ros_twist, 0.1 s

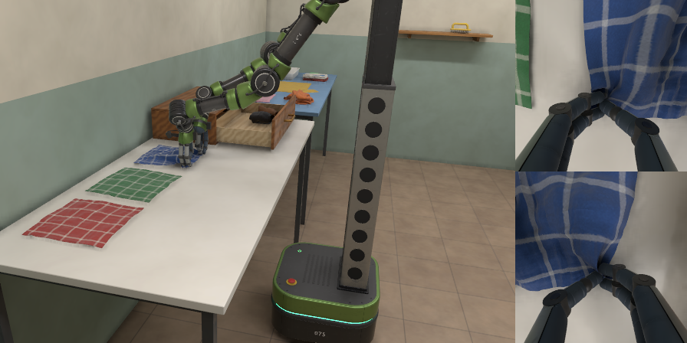R 593 74 18, 0 0 -100, 0 -100 0, 0, tips 0 -7 145, 12 6 146, -12 4 146. L 595 229 17, 0 1 -100, -1 -100 -1, 0, tips 0 6 144, 12 -4 147, -12 -1 145. Base. Camera -32 1772 642, 20 -91 -37, -97 -22 3

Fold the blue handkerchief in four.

right_twist: {linear: {x: -0.003, y: 0.000, z: 0.016}, angular: {x: 0.00, y: 0.00, z: 0.00}}
right_gripper: {position: 0.000}
right_thumb: {thumb_x: 0.000, thumb_y: 0.000, thumb_z: 0.000}
right_index: {index_x: 0.000, index_y: 0.000, index_z: 0.000}
right_middle: {middle_x: 0.000, middle_y: 0.000, middle_z: 0.000}
left_twist: {linear: {x: -0.009, y: -0.004, z: 0.017}, angular: {x: 0.00, y: 0.00, z: 0.00}}
left_gripper: {position: 0.000}
left_thumb: {thumb_x: 0.000, thumb_y: 0.000, thumb_z: 0.000}
left_index: {index_x: 0.000, index_y: 0.000, index_z: 0.000}
left_middle: {middle_x: 0.000, middle_y: 0.000, middle_z: 0.000}
cmd_vel: {linear: {x: 0.000, y: 0.000}, angular: {z: 0.00}}
